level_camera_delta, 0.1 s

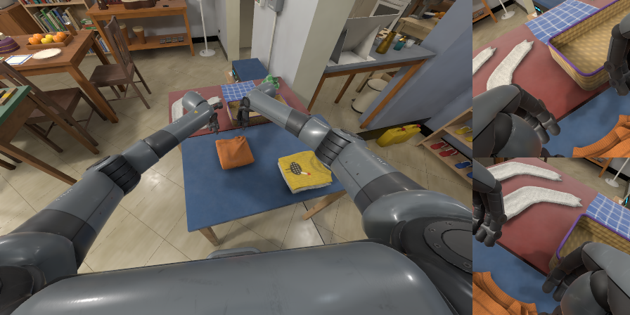R 31 564 596, -14 95 -28, -34 22 91, 24, tips 17 27 123, 25 67 124, 6 67 124, -14 67 121. L -101 567 571, 28 94 -18, 14 -22 -96, 24, tips 17 -26 123, 25 -67 125, 6 -67 124, -14 -68 121. Camera 649, 0 82 57, 100 0 0

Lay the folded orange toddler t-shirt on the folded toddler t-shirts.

R501499501501500501499t500500500i500500500m500500500r500500500 L499499500500500501501t500500500i500500500m500501500r500500500
